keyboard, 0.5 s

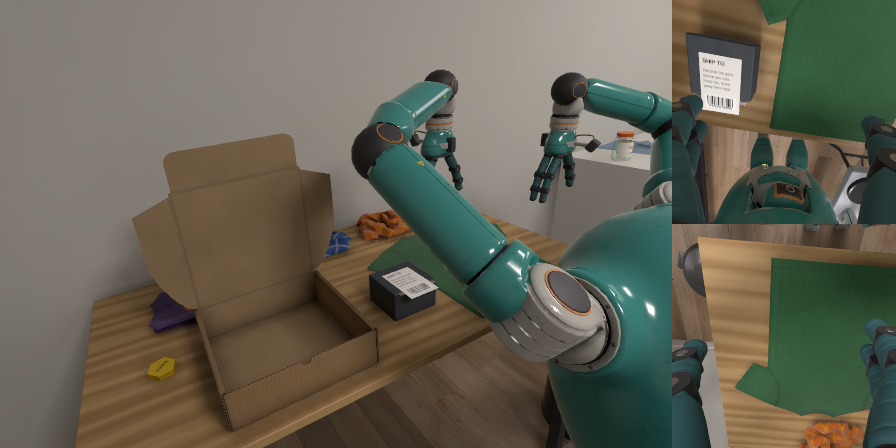R 518 339 912, 0 100 0, -82 0 -57, 126, tips 0 -75 146, 12 74 147, -12 74 147. L 215 305 859, 0 100 0, 82 0 57, 126, tips 0 75 145, 12 -74 147, -12 -74 147. Base. Camera 1362, -3 39 92, 100 9 0

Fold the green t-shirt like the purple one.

B -3 -23 -1.7
